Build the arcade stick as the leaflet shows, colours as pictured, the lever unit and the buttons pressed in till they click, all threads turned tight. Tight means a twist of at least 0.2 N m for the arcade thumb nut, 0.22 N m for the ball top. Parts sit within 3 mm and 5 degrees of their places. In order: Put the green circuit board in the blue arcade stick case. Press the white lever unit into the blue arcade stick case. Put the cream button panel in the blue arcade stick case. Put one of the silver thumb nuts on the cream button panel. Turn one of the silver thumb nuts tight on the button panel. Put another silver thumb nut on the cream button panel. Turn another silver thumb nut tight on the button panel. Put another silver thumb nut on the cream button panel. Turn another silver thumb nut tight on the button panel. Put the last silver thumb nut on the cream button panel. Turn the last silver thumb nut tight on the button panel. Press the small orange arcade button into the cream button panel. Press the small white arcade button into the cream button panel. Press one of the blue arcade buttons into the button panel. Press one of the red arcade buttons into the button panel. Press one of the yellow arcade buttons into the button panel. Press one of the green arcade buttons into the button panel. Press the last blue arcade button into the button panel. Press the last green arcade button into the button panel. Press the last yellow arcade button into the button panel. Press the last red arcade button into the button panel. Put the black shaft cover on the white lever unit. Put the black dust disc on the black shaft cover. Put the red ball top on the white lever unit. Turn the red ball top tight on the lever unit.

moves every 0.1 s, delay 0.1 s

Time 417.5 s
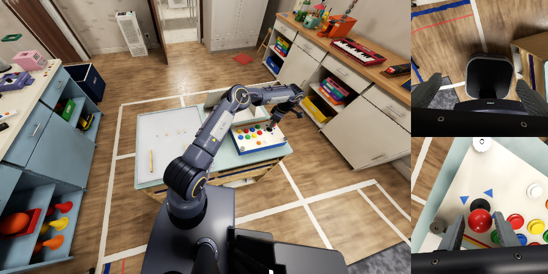C557 R602670379500600500443500418043e530597352 L385603212500600500512500599110e449538168 E417557

R499499499500445500500
R500499499500444500500
R500499499500445500500
R500499499500445500500
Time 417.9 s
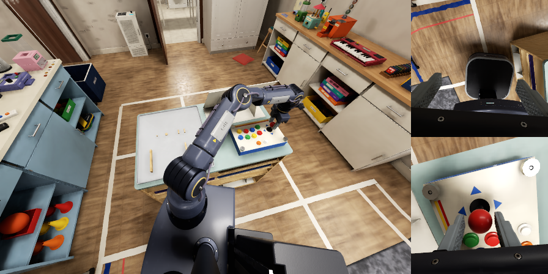C557 R602670379500600500519500402043e531595351 L385603212500600500512500599110e449538168 E417557

R500499499500443500500
R499499499500444500500e501498499
R500499500500444500500
R499499500500444500500
